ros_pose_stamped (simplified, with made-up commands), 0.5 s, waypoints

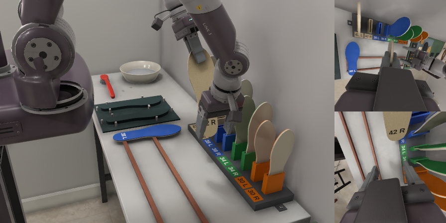R 436 -174 163, 0 28 -96, 100 -1 0, 71. L 468 1 299, 26 -41 -87, -1 -90 43, 9. Base. Camera 69 -830 598, 30 84 -46, 94 -34 0
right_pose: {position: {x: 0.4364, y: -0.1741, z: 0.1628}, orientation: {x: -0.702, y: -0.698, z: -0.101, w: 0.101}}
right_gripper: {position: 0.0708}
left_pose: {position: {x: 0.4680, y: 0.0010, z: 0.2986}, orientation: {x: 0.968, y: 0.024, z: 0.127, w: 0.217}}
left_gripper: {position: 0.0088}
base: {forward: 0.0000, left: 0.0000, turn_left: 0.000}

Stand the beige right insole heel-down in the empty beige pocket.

right_pose: {position: {x: 0.4376, y: -0.1767, z: 0.1628}, orientation: {x: -0.708, y: -0.706, z: -0.003, w: 0.002}}
left_pose: {position: {x: 0.5305, y: 0.0209, z: 0.3206}, orientation: {x: 0.990, y: 0.002, z: 0.135, w: 0.034}}
left_gripper: {position: 0.0000}
base: {forward: -0.0002, left: 0.0003, turn_left: 0.000}
